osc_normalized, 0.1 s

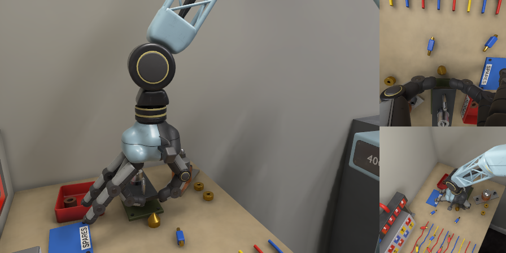R 611 -175 55, 3 1 -100, 99 16 3, 26, tips 0 -26 158, 30 124 157, 0 24 160, -30 124 157. Camera 665 325 368, -25 -92 -29, -97 26 0

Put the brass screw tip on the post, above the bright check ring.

[0.001, -0.001, -0.019, 0.000, 0.000, 0.000, 0.66, 0.000, 0.000, 0.000, 0.000, 0.000, 0.000, 0.000, 0.000, 0.000, 0.000, 0.000, 0.000]
